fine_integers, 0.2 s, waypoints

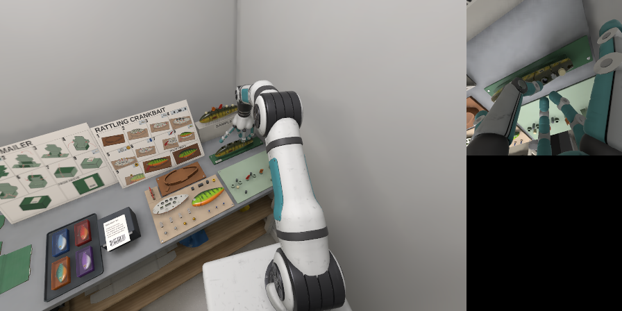R 733 -65 89, 0 0 -100, -91 -41 0, 18, tips 0 -17 147, 110 -36 131, 10 14 147, -10 14 147, -111 -36 131. Base. Camera 20 167 814, 63 -16 -76, -25 -97 0
73331,-6487,8918,26351,-17105,-1,1812,0,-1723,14703,11041,-3606,13086,977,1389,14708,-994,1376,14668,-11060,-3586,13126,0,0,0

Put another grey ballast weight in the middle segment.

69199,-5573,9431,27538,-15101,-8,2045,0,-1730,14652,11169,-3646,12954,1084,1502,14713,-1021,1500,14672,-11199,-3674,12953,17,-1,-2
